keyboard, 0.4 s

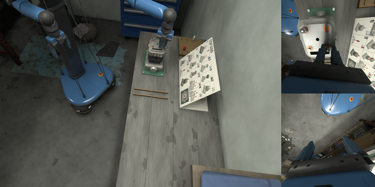R -422 853 797, 8 99 -6, 59 0 81, 94. L 211 835 873, 0 100 -1, 94 -1 -33, 22. Base. Camera 1046, 7 86 51, 100 -8 0

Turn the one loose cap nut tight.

L> a1 q50 j1
